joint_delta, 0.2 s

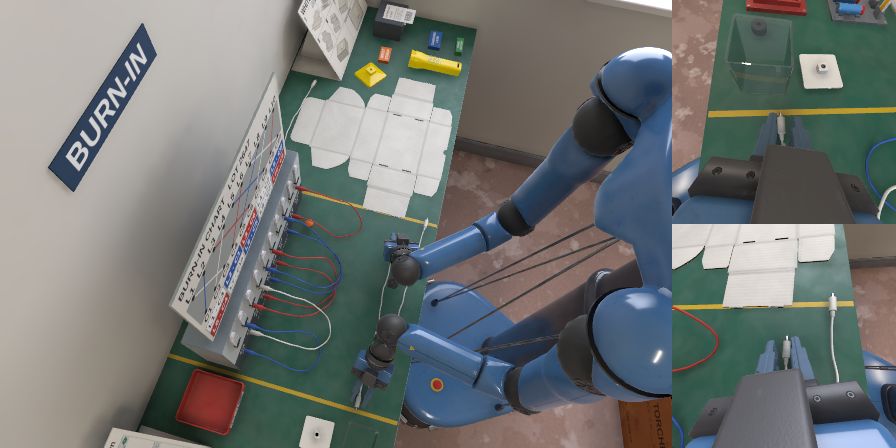R joints -40 -1 87 -41 -107 113, 378 -149 813, 14 -70 -70, -98 -19 0, 22. L joints -11 -12 99 -45 -88 92, 378 319 814, 13 70 -71, 98 -19 -1, 22. Torso joints 726. Base. Camera 437 434 2066, 10 -42 -90, -96 -27 2

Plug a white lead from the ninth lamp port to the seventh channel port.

R500503473505520516500 L500503475500517515500 B500500500
